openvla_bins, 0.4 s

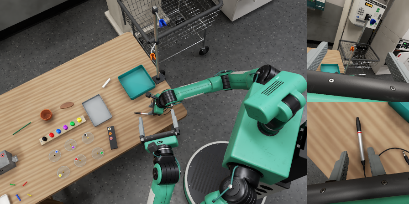R -16 46 1672, -46 33 82, 8 -91 41, 36. L 12 55 1044, -15 -87 48, 96 -24 -14, 110. Camera 1628, -4 -41 -91

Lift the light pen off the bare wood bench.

126 131 131 129 128 130 83 128 128 128 128 128 128 255
